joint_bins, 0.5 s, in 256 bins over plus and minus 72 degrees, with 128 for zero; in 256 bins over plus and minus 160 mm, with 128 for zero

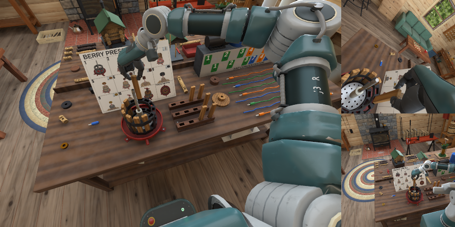R joints 105 38 -104 93 113 -47 -30, 575 -14 268, 11 0 -99, 25 97 3, 8, tips 16 31 124, 15 63 125, 7 45 63, -10 42 56, -22 42 51. Torso joints 721. Base. Camera 124 -25 632, 55 -17 -82, -29 -96 0

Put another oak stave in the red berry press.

126 128 127 128 126 130 128 0 128 128 128 128 128 128 128 128 128 128 128 128 128 128 128 128 128 128 128
